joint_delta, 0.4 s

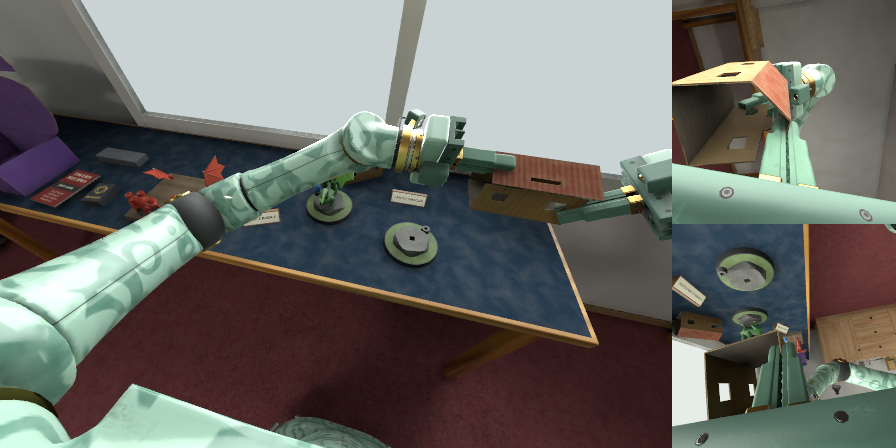R joints 60 55 -28 94 -104 110 85, 515 -259 267, 3 76 -65, -100 0 -4, 1. L joints 71 14 -59 88 -71 40 3, 527 -142 327, 0 -100 -1, -35 -1 94, 0. Torso joints 253. Base. Camera 177 19 548, 62 16 -77, 25 -97 0

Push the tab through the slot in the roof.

R497500503504500495505499 L494496503498504499495499 B500500500
